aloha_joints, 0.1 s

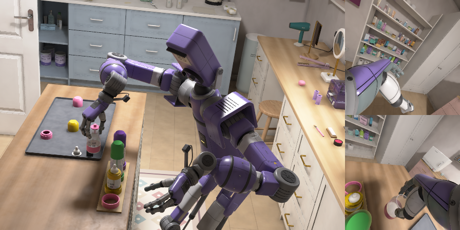R joints 124 49 -86 120 68 -79 64, 503 -114 220, 0 0 -100, 99 17 0, 36, tips 15 20 124, 24 71 126, 7 72 125, -10 43 56. L joints 2 72 30 132 27 -58 131, 514 382 257, 82 -39 -42, -43 -90 0, 80, tips 15 1 124, 24 -94 126, 7 -95 125, -10 -41 66. Torso joints 438. Base. Camera 1104 1381 1155, -48 -75 -46, -86 49 10
[0.030, 1.258, 0.523, 2.304, 0.470, -1.005, 2.286, 0.84, 0.015, 0.001, 0.124, 0.024, -0.094, 0.126, 0.007, -0.095, 0.125, -0.010, -0.041, 0.066, 2.166, 0.853, -1.501, 2.094, 1.183, -1.378, 1.109, 0.38, 0.015, 0.020, 0.124, 0.024, 0.071, 0.126, 0.007, 0.072, 0.125, -0.010, 0.043, 0.056, 0.438, 0.000, 0.000, 0.000]

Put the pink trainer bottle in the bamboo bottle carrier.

[0.030, 1.257, 0.523, 2.302, 0.471, -1.002, 2.285, 0.84, 0.014, 0.001, 0.124, 0.024, -0.095, 0.126, 0.006, -0.095, 0.125, -0.010, -0.041, 0.066, 2.172, 0.712, -1.488, 2.041, 1.190, -1.381, 1.117, 0.23, 0.016, 0.034, 0.121, 0.023, 0.063, 0.124, 0.006, 0.065, 0.123, -0.010, 0.043, 0.056, 0.438, 0.000, 0.000, 0.000]
